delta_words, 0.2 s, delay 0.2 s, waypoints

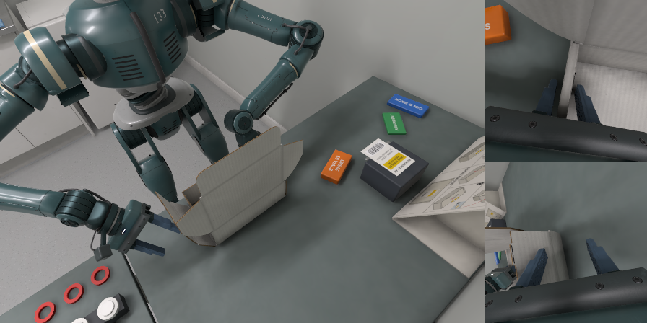R -252 616 283, 71 70 -6, -64 61 -47, 65. L 12 675 483, 38 88 -27, -81 18 -57, 30. Base. Camera 701, -9 77 63, 99 11 0

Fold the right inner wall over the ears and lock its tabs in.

R right 47 up 17 away 33 tipnear 1 tipleft 2 open 1 L right 6 down 10 near 2 tipnear 1 ccw 1 tipright 2 B500500500
